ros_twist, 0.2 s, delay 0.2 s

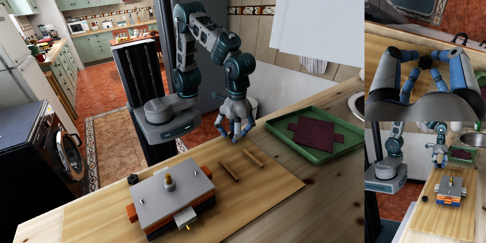R 399 186 37, 0 0 -100, 52 85 -1, 45, tips 0 -31 157, 31 0 158, 0 32 158, -32 0 158. Base. Camera 798 -184 484, -76 31 -58, 45 89 -11

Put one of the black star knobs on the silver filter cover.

twist: {linear: {x: 0.002, y: 0.001, z: -0.001}, angular: {x: 0.00, y: 0.00, z: 0.00}}
gripper: {position: 0.045}
thumb: {thumb_x: 0.000, thumb_y: 0.000, thumb_z: 0.000}
index: {index_x: 0.000, index_y: 0.000, index_z: 0.000}
middle: {middle_x: 0.000, middle_y: 0.000, middle_z: 0.000}
ring: {ring_x: 0.000, ring_y: 0.000, ring_z: 0.000}
cmd_vel: {linear: {x: 0.000, y: 0.000}, angular: {z: 0.00}}
